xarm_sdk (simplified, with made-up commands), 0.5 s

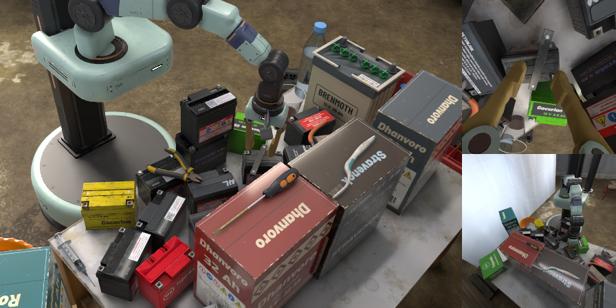R 419 171 124, 0 0 -100, -90 -44 0, 36. Camera 898 -480 915, -46 52 -72, 70 71 7
arm.set_servo_cartesian([418.9, 171.4, 123.7, -179.9, -0.2, -63.9])
arm.set_gripper_position(306)

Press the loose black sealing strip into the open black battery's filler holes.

arm.set_servo_cartesian([419.6, 170.9, 84.2, -179.8, -0.2, -63.9])
arm.set_gripper_position(187)
